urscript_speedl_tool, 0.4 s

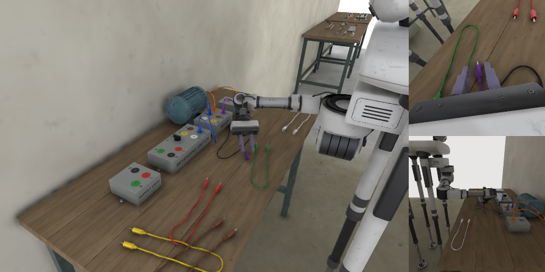R 176 610 903, 7 58 -81, -100 -1 -9, 30. Base. Camera 646, 0 52 86, 100 0 0

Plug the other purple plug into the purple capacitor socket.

speedl(in_tool([-0.028, 0.000, 0.033, -0.02, 0.00, 0.01]), a=5)
rq_move(213)
set_base([0.000, 0.000, 0.000])
